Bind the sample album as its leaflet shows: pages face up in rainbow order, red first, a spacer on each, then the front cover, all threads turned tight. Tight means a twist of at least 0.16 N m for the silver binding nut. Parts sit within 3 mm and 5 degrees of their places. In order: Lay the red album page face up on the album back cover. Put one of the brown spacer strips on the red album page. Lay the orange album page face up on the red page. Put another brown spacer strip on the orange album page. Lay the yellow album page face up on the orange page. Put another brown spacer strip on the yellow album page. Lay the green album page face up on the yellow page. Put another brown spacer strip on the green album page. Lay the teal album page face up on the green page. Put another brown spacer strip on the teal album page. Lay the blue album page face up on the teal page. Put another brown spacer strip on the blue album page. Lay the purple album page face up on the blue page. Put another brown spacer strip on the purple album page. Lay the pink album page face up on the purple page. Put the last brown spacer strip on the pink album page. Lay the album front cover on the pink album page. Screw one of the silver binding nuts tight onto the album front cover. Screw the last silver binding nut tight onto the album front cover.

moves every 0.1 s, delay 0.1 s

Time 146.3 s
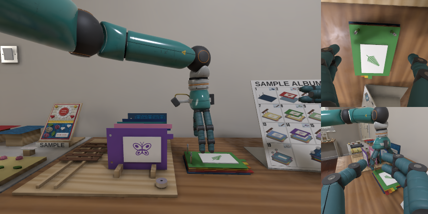C504 R582500330408500539539500592026t500478646i512521646m488521647e596502244 L531533363506600504504496600123t500571646i512431647m488430647e457467335 E536504

L478468500t500491500i500511500m500511500
L470466500500500501500t500494500i500511500m500511500
L463469499t500495500i500511500m500511500e467481496
L458475499499500501500t500494500i500511500m500511500e463483494
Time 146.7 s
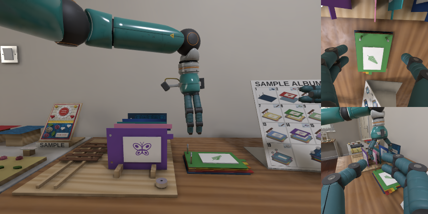C504 R582500330408500539539500592026t500478646i512521646m488521647e596502244 L522521364506600504504495600095t500558646i512446647m488445647e448461335 E536504

L454482500t500493500i500511500m500511500
L452490500499500501500t500492500i500512500m500511500
L450496499499500502500t500491500i500512500m500512500
L450498499t500491500i500512500m500512500
